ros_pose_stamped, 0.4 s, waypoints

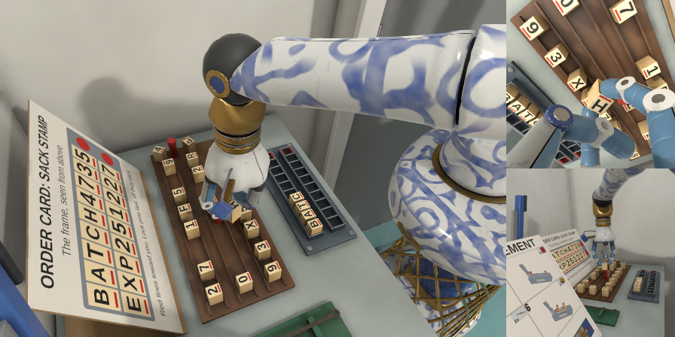R 501 -86 106, 1 0 -100, 43 -90 1, 29, tips 0 29 102, 17 9 146, -16 9 147. Base. Camera 627 233 568, -29 -62 -73, -91 42 1
pose: {position: {x: 0.5011, y: -0.0856, z: 0.1064}, orientation: {x: 0.976, y: 0.219, z: 0.007, w: 0.002}}
gripper: {position: 0.0288}
thumb: {thumb_x: 0.0000, thumb_y: 0.0287, thumb_z: 0.1024}
index: {index_x: 0.0173, index_y: 0.0095, index_z: 0.1464}
middle: {middle_x: -0.0164, middle_y: 0.0090, middle_z: 0.1468}
base: {forward: 0.0000, left: 0.0000, turn_left: 0.000}

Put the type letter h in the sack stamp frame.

pose: {position: {x: 0.4665, y: -0.1008, z: 0.1090}, orientation: {x: 0.840, y: 0.542, z: 0.006, w: 0.002}}
gripper: {position: 0.0139}
thumb: {thumb_x: 0.0000, thumb_y: 0.0282, thumb_z: 0.1019}
index: {index_x: 0.0109, index_y: 0.0086, index_z: 0.1445}
middle: {middle_x: -0.0098, middle_y: 0.0083, middle_z: 0.1442}
base: {forward: 0.0001, left: -0.0001, turn_left: 0.000}
